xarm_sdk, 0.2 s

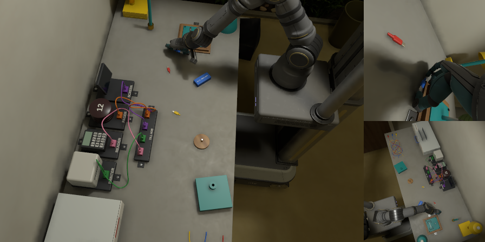R 509 -109 -1, -7 -29 -95, 97 -23 0, 28, tips 13 11 90, 13 67 91, 6 37 62. Base. Camera 439 741 1047, 1 -44 -90, -99 -11 4
arm.set_servo_cartesian([508.9, -109.5, -1.2, -180.0, 17.3, 76.4])
arm.set_gripper_position(296)
arm.move_thumb(12.8, 11.2, 90.4)
arm.move_index(13.0, 67.2, 90.9)
arm.move_middle(5.6, 36.6, 62.5)
base.move(0.0, 0.0, 0.0)

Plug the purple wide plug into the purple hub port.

arm.set_servo_cartesian([508.7, -109.4, -4.0, -180.0, 17.3, 76.4])
arm.move_thumb(12.9, 11.5, 90.9)
arm.move_index(12.8, 67.3, 91.0)
arm.move_middle(5.7, 36.7, 61.7)
base.move(0.0, 0.2, 0.0)
